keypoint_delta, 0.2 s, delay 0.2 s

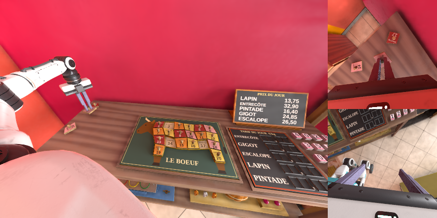R 465 199 -96, 0 100 0, 81 0 -59, 128. L -462 407 538, 0 100 0, 64 0 77, 12. Base. Head 36 38. Camera 468, 0 62 79, 100 0 0

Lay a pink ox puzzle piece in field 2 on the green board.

R500500500 L577469484494501490509501507 B500500500 E499500
